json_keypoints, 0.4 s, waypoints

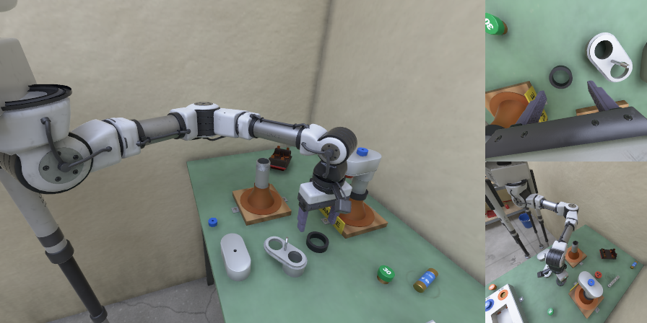R 758 -137 82, 2 2 -100, -99 13 -1, 79. Base. Camera 398 -452 519, 36 78 -51, 91 -41 2
{"arm": {"points": [756.2, -139.9, 201.6, 807.4, -143.9, 82.4, 709.0, -130.7, 81.0]}, "base": [0.0, 0.0, 0.000]}

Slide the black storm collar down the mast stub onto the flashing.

{"arm": {"points": [769.5, -146.2, 187.8, 821.2, -150.7, 68.8, 722.7, -138.0, 67.0]}, "base": [-0.6, 0.3, 0.000]}
